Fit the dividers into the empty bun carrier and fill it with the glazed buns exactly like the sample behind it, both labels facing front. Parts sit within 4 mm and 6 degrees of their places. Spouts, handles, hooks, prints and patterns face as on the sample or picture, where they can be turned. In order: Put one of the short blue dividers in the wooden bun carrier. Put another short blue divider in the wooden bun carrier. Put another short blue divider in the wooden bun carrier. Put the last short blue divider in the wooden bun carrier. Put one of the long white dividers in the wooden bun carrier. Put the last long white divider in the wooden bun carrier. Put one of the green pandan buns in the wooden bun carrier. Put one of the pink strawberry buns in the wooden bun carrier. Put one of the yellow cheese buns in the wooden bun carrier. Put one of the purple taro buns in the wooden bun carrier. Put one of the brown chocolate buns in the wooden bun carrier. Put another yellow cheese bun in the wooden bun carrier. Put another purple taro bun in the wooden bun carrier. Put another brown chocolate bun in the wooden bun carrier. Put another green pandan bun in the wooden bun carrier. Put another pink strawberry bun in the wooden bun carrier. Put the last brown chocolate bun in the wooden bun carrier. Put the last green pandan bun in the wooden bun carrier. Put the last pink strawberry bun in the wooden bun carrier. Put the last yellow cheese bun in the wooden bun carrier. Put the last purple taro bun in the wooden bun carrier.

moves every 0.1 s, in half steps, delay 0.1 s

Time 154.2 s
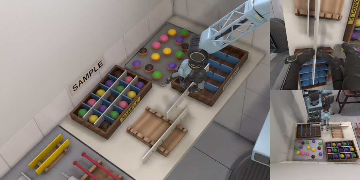C551 R519848532485598513422481560000t500488675i530595676m500511677r470598675e608702490

R540498599r500497501
R542498599
R542500597500498498500
R542500597
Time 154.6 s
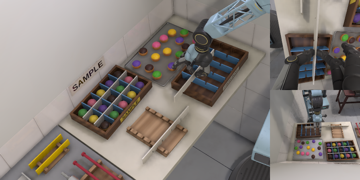C551 R528848553486598512421481559000t500488675i530595676m500511677r470595676e607702494

R542502597
R542504595502500498500
R540512589
R532518577
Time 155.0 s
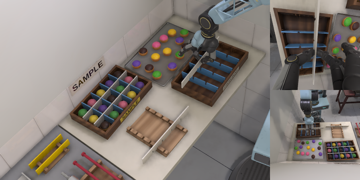C551 R536849573486598513421482558000t500488675i530595676m500511677r470595676e604704502

R520526547
R507526522
R501518504
R500508500
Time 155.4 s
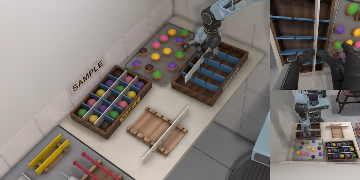C551 R539854580487598513421482558000t500488675i530595676m500511677r470595676e600705507

hold
R500500500
hold
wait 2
R502504498500498498500
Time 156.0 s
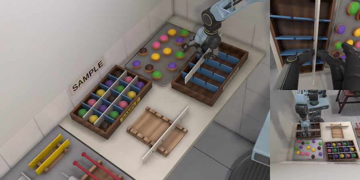C551 R539855580487598513421481558000t500488675i530595676m500511677r470595676e600705507

R505508497499498496500
R502510498
R500510500
R500512500
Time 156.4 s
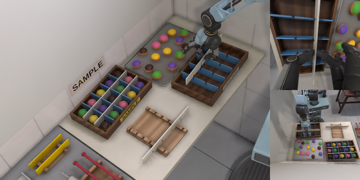C551 R540856580488599513420483558000t500488675i530595676m500511677r470595676e599706508

R500512498
R500512498
R500512498
R498510498
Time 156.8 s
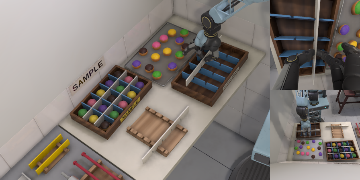C551 R540859580488599513420483558000t500488675i530595676m500511677r470595676e597707510

R498510498
R498510498
R500512500498500500500
R502514502498500502500
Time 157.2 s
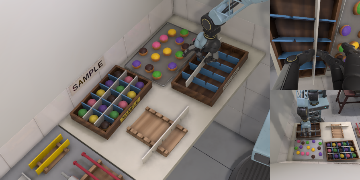C551 R539861579488599513420483558000t500488675i530595676m500511677r470595676e596707510

R503514503498500502500
R503516503498500502500
R500520500498500502500
R500522500
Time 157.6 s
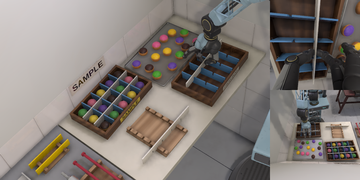C551 R540865580488599511420484558000t500488675i530595676m500511677r470595676e594709514

R500518500
R500512500
R500508500
hold
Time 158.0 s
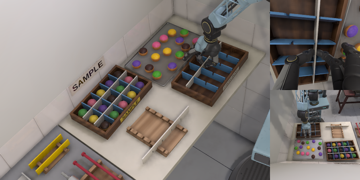C551 R540869580487599510420484558000t500489675i530595676m500511677r470595676e593710516

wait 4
Rt500507497m500489496
R500500500t500499500m500499500
Rm500501500
Rt500499500
Rt500499500m500500499
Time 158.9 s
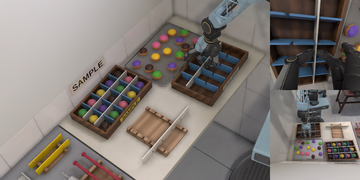C551 R540869580487599510420484558003t500487676i530595676m500513678r470595676e593710516

Rt500499500m500500499
Rt500496500m500504500
Rt500495500m500504500
R500498500t500496500
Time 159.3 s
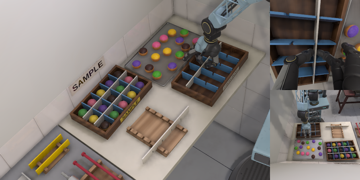C551 R540869580487599510420484558008t500484676i530595676m500515678r470595676e593710516

R500486500t500497500i500515492m500501500r500514492
R500470500i500517491r500517491
R494448489i500517490r500517490
R488432473i500516489r500515490
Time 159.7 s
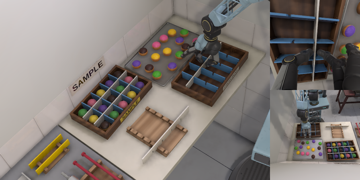C551 R539862579487599510420484558012t500481676i530610669m500517677r470610668e596708512

R473438447i500513490r500514490
R460460422500500500500i500511491
R451482407500502502500r500506495
R452494403i500505496
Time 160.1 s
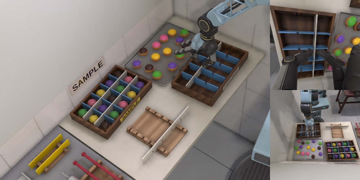C551 R532853564487598511421483559012t500481676i530621660m500517677r470623658e602704501

R451498405500502502500r500502498
R450500403i500503497r500501499
R450500403500502502500
R452500403
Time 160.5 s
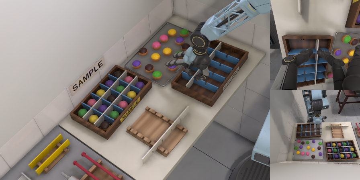C551 R521853543486598512422482560012t500481676i530624657m500517677r470624657e602703495

R451500405500502502500
R449500405
R450500403500502502500
R450500403
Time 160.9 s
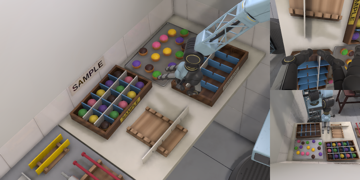C551 R512853525485598512423481561012t500481676i530625657m500517677r470624657e600703491

R452500403502502502500
R451500405
R452502403
R449502405500500502500
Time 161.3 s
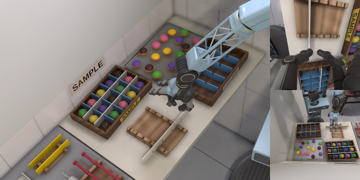C551 R500853501485598514424479562012t500481676i530625657m500517677r470624657e594705486

R452504410
R457508419
R466514441
R477516466
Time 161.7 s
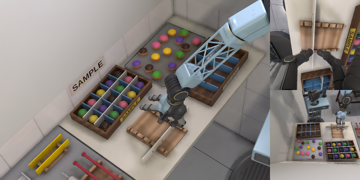C551 R491855484484598514424479562012t500481676i530625657m500517677r470624657e585707482

R491512486
hold
hold
hold
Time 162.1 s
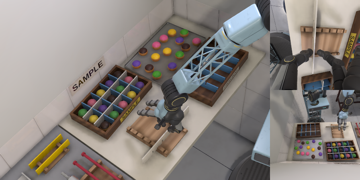C551 R490856482484598513424479562012t500481676i530625657m500517677r470624657e583708481

hold
R498514502
R495528503
R495542505
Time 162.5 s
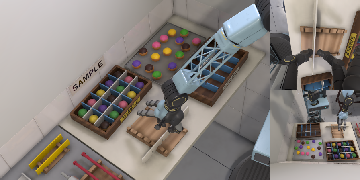C551 R489859482484598513424479562012t500481676i530625657m500517677r470624657e581709481

R497546503
R499540504
R500530502
R502516500
